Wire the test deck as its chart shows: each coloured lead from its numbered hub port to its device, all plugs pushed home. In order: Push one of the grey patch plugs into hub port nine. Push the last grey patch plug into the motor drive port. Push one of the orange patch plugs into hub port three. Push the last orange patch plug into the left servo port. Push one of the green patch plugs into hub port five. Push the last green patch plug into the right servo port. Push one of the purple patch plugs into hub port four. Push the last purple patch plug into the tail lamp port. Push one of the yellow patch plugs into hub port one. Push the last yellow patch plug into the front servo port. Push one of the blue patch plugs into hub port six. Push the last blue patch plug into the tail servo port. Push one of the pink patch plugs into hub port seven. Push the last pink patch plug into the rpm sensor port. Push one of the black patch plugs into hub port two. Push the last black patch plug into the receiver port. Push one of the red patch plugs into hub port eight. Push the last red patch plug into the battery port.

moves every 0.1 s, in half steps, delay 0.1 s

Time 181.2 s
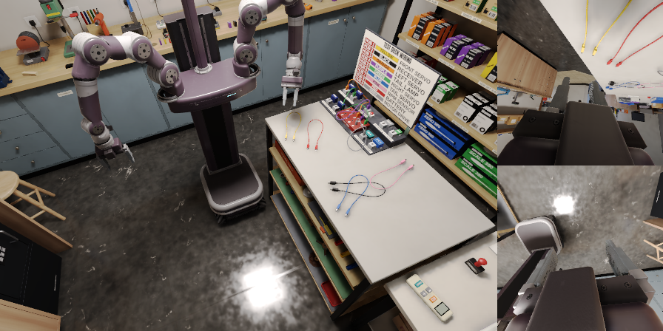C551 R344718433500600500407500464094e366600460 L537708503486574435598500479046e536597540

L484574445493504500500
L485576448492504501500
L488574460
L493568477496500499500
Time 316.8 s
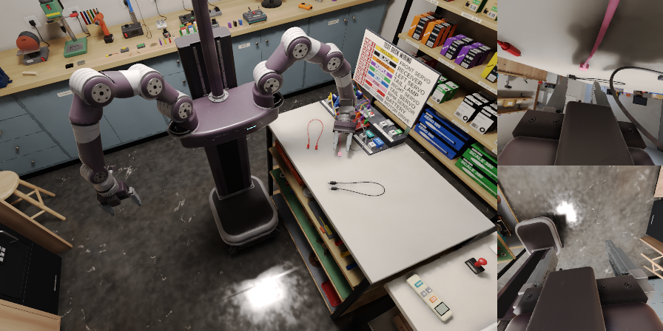C551 R366718377500600500406500465094e388600404 L593735454480557420597500476046e572643493

L503506502502500501500
L503508502
L500510503
L499510502
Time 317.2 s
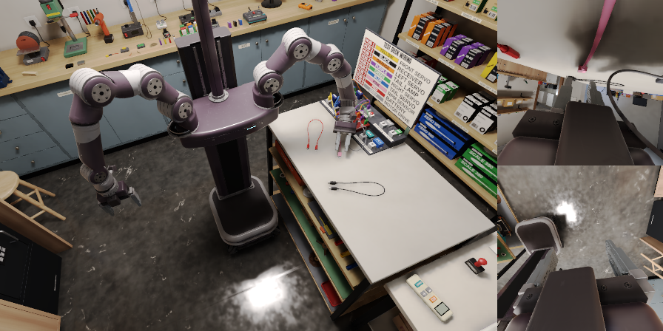C551 R366718377500600500406500465094e388600404 L594736454480557421597500476031e573644493

L500510500
L500510500
L499512502
L499510502
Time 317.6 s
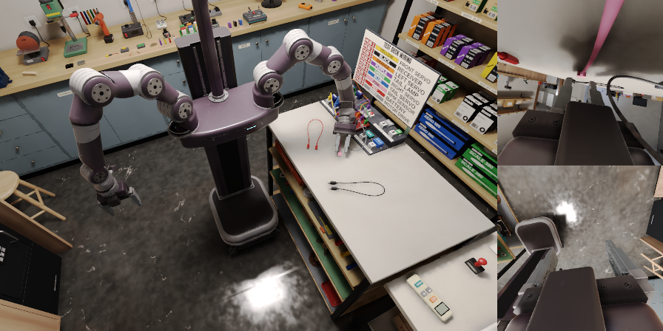C551 R366718377500600500406500465094e388600404 L594739454480557421597500475031e573646493

L500510500
L500510500
L500510500
L500510500
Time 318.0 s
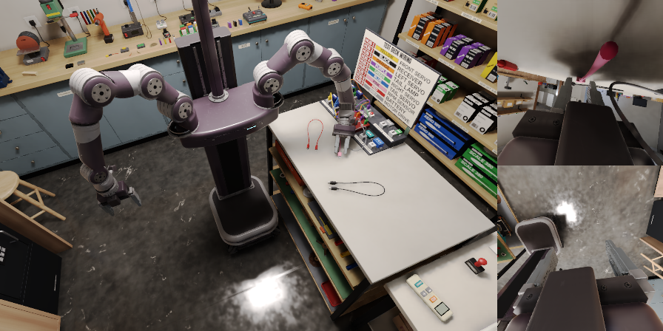C551 R366718377500600500406500465094e388600404 L594741454480557421597500475031e574648493

L497510500
L500498500
L500498500502500501500
hold
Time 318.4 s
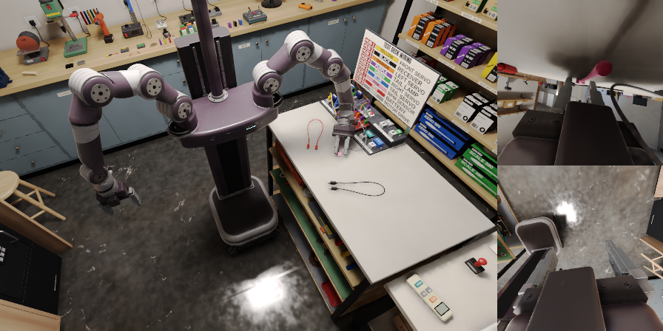C551 R366718377500600500406500465094e388600404 L594742454480557420597500475031e574649494

hold
hold
hold
L498500499500500500469
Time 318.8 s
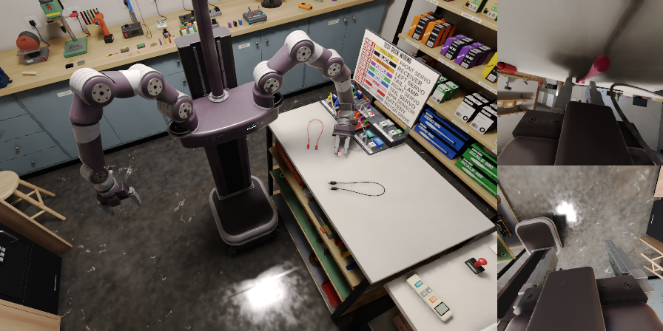C551 R366718377500600500406500465094e388600404 L594742454480557421597500475031e574649493

hold
hold
hold
hold
L498496499
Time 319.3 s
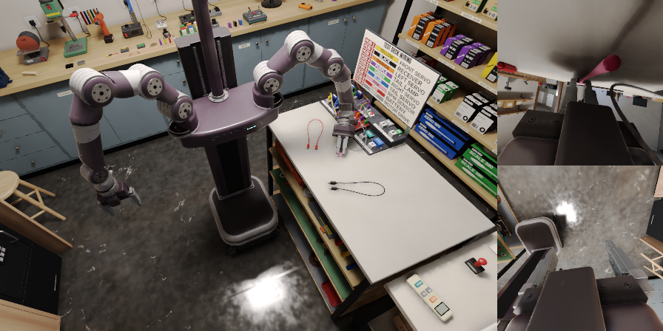C551 R366718377500600500406500465094e388600404 L594742454480557421597500475015e574649493

L500474500
L500448500502498504500
L500424500508486516500
L500410500514472531500
